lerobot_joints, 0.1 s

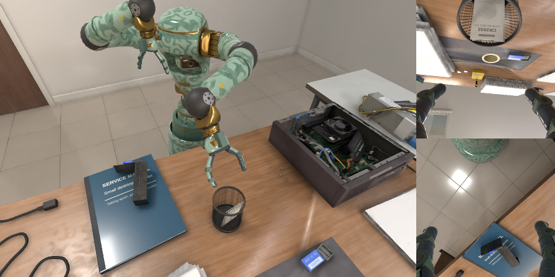R joints 113 10 -66 93 106 -115 -1, 356 32 261, 0 0 -100, 0 100 0, 83, tips 0 -50 96, 0 49 97. L joints 119 34 -118 51 71 -71 -15, 617 361 185, 42 55 -72, -80 60 -1, 70, tips 0 41 95, 0 -40 96. Torso joints 234. Camera 924 422 589, -68 -25 -69, -34 94 0
{"right_j1.pos": 113.2, "right_j2.pos": 10.3, "right_j3.pos": -66.0, "right_j4.pos": 92.7, "right_j5.pos": 106.0, "right_j6.pos": -114.9, "right_j7.pos": -1.3, "right_grip.pos": 100, "right_thumb_x.pos": 0.0, "right_thumb_y.pos": -49.5, "right_thumb_z.pos": 96.4, "right_index_x.pos": 0.0, "right_index_y.pos": 49.0, "right_index_z.pos": 96.9, "left_j1.pos": 118.6, "left_j2.pos": 33.6, "left_j3.pos": -118.4, "left_j4.pos": 51.5, "left_j5.pos": 70.8, "left_j6.pos": -71.0, "left_j7.pos": -14.6, "left_grip.pos": 84, "left_thumb_x.pos": 0.0, "left_thumb_y.pos": 40.8, "left_thumb_z.pos": 95.2, "left_index_x.pos": 0.0, "left_index_y.pos": -40.1, "left_index_z.pos": 95.8, "t1.pos": 233.8}

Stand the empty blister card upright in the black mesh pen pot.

{"done": true}
